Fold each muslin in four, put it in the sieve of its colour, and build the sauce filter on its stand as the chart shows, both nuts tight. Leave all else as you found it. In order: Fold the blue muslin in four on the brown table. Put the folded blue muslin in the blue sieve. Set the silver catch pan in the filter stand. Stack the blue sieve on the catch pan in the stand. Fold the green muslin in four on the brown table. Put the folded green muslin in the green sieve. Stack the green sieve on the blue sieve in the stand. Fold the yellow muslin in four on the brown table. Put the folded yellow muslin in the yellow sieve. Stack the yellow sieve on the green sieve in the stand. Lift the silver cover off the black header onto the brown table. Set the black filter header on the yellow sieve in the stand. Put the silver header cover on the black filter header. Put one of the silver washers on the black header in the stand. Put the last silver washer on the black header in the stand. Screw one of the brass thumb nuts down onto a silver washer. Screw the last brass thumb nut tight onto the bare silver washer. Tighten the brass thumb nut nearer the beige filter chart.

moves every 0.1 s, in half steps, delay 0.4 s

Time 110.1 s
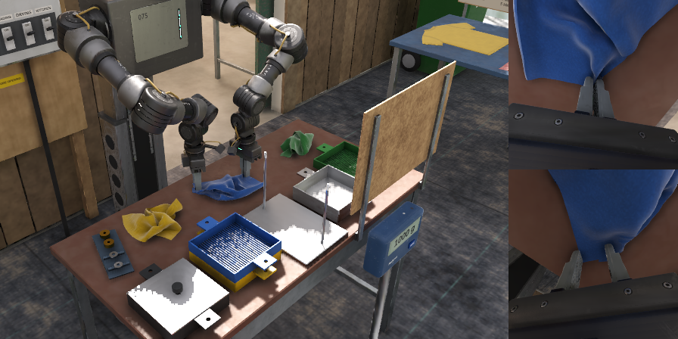C534 R451762616501600496526496403036e432666567 L492762632500600500428500569004e529654662

R501506499
R500506497500500500496
hold
hold
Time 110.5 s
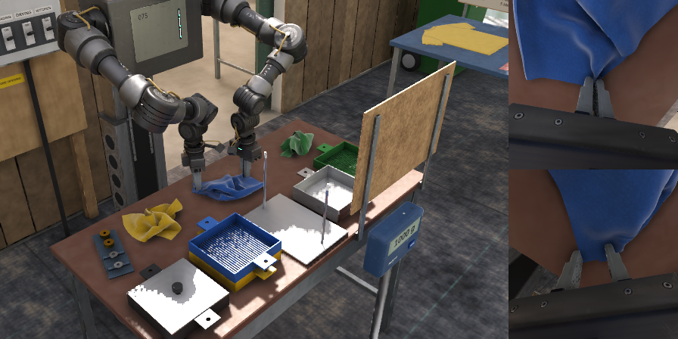C534 R451762616501600494526494404036e433666568 L492762632500600500428500569004e529654662

hold
R501506499500500500496
hold
hold
